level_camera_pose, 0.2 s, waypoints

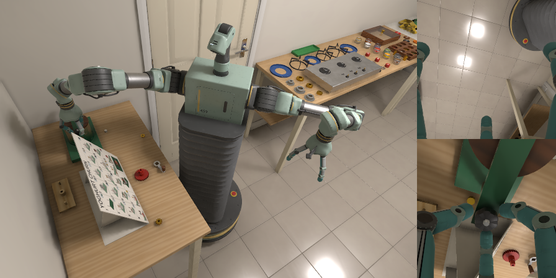R -556 932 876, 0 100 0, 94 0 34, 38, tips 0 -27 146, 23 13 147, -24 13 147. L 476 827 660, 0 100 0, -97 0 23, 142, tips 0 82 147, 71 -41 147, -71 -41 147. Base. Camera 1113, 5 73 68, 100 -7 0
R361733469500600500594500534038t500500500i500500500m500500500 L619707415500600500403500523142t500500500i500500500m500500500 B500500500

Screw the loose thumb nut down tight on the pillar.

R361733469500600500557500582037t500502500 B499500500
